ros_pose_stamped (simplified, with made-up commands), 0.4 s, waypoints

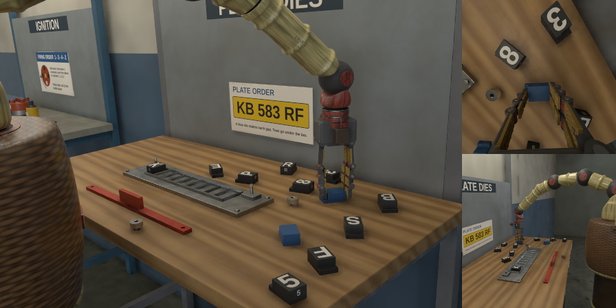R 809 69 31, -1 0 -100, 97 -22 -1, 47. Base. Camera 188 -857 440, 34 90 -27, 93 -37 -6
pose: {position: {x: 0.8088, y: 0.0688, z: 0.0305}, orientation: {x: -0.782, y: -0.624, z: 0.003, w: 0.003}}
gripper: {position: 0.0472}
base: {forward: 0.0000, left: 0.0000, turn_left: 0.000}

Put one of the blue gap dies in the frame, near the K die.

pose: {position: {x: 0.8085, y: 0.0697, z: 0.0503}, orientation: {x: -0.769, y: -0.639, z: 0.004, w: 0.004}}
gripper: {position: 0.0387}
